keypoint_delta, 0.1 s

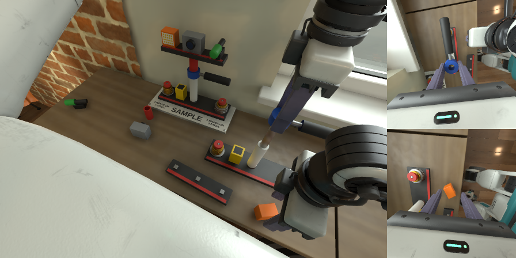R 186 437 87, 0 100 0, -49 0 -87, 62. L 178 277 230, 0 100 0, -42 0 -91, 41. Base. Head 28 54. Camera 515, 0 81 59, 100 0 0

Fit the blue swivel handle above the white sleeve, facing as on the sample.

L498502500504500509496500491 B500500500
